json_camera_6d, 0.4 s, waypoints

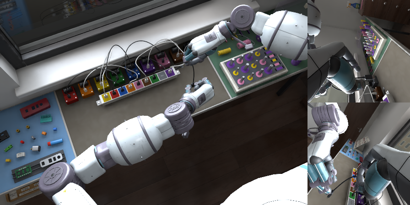R 146 -153 1164, -32 46 83, -89 17 -43, 0, tips 24 50 134, 28 65 136, 9 56 79. L 168 -69 1213, -15 -43 89, -92 38 3, 14, tips 22 -34 153, 23 -82 155, 9 -54 93. Base. Camera 1299, 0 -37 -93
{"right": {"position": [0.146, -0.153, 1.164], "rotation": [0.338, 0.873, -0.352, -0.885, 0.168, -0.433], "gripper": 0.000, "thumb": [0.024, 0.050, 0.134], "index": [0.028, 0.065, 0.136], "middle": [0.009, 0.056, 0.079]}, "left": {"position": [0.168, -0.069, 1.213], "rotation": [0.352, 0.819, 0.452, -0.924, 0.381, 0.030], "gripper": 0.014, "thumb": [0.022, -0.034, 0.153], "index": [0.023, -0.082, 0.155], "middle": [0.009, -0.054, 0.093]}, "base": [0.000, 0.000, 0.000]}

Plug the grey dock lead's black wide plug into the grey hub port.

{"right": {"position": [0.146, -0.153, 1.164], "rotation": [0.338, 0.873, -0.352, -0.885, 0.168, -0.433], "gripper": 0.000, "thumb": [0.026, 0.062, 0.127], "index": [0.030, 0.054, 0.130], "middle": [0.009, 0.055, 0.079]}, "left": {"position": [0.166, -0.079, 1.224], "rotation": [0.365, 0.817, 0.446, -0.921, 0.387, 0.045], "gripper": 0.009, "thumb": [0.022, -0.039, 0.153], "index": [0.024, -0.078, 0.155], "middle": [0.009, -0.055, 0.093]}, "base": [0.000, 0.000, 0.000]}
